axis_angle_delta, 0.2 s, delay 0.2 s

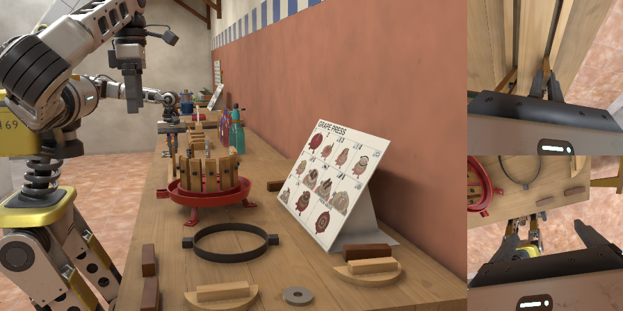R 260 -270 372, 0 0 -100, 0 -100 0, 110. L 316 483 117, 0 0 -100, -100 0 0, 11. Base. Camera 349 -1135 445, 13 97 -22, 99 -14 -3

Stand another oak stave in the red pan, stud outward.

right position: 0.0 0.0 0.0
left position: 0.0 0.0 1.4; rotation: -0.27 -0.95 0.18 0.1; gripper: 0.0
base: 0.0 0.0 0.0
